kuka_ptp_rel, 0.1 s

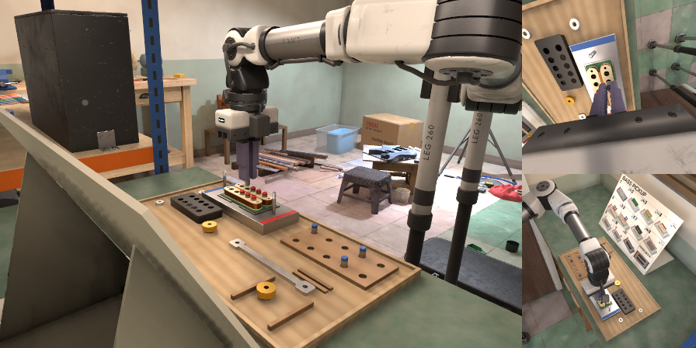R joints -20 103 90 114 78 85 -2, 594 -274 78, 0 1 -100, -100 2 0, 8. Torso joints 647. Camera 1039 275 316, -62 -71 -32, -76 65 1

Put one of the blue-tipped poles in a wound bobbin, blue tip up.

PTP_REL {A1 0.02, A2 -0.13, A3 0.22, A4 0.04, A5 0.21, A6 -0.15, A7 -0.03}
GRIP(0.0)
